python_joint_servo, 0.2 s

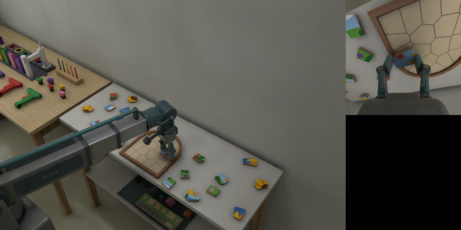R joints 14 87 97 97 0 -87 1, 683 -163 50, 0 0 -100, 27 96 0, 53. Torso joints 603. Base. Camera -45 -809 1116, 57 48 -66, 63 -78 -2
arm.servo_j([0.252, 1.516, 0.097, 0.097, -0.001, -1.511, 0.019])
arm.gripper.move(0.053)
torso.move(0.603)
base.move(0.000, 0.000, 0.000)

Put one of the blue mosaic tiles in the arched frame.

arm.servo_j([0.253, 1.510, 0.095, 0.095, 0.000, -1.505, -0.029])
arm.gripper.move(0.048)
